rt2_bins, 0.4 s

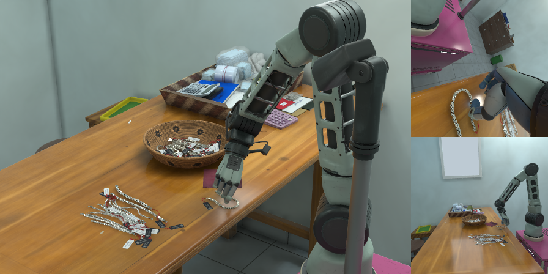R 575 -25 28, 26 15 -95, -51 86 0, 16, tips 14 20 90, 14 59 91, 5 37 62, -8 34 55, -18 32 50. Camera -328 1245 951, 55 -72 -43, -80 -60 -1

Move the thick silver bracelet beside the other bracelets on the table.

0 126 130 121 128 128 128 206 128 128 128 128 128 128 128 128 128 128 128 128 128 128 128
